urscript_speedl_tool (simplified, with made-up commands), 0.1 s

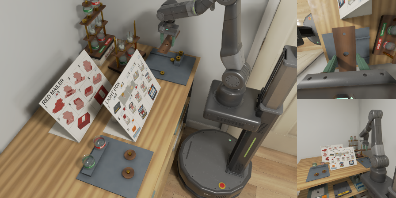R 109 928 1236, 0 100 0, -92 0 40, 57. Base. Camera 1165, 0 76 65, 100 0 0

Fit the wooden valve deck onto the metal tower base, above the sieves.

speedl(in_tool([0.061, 0.241, -0.097, 0.02, 0.00, 0.15]), a=5)
rq_move(146)
set_base([0.000, 0.000, 0.00])
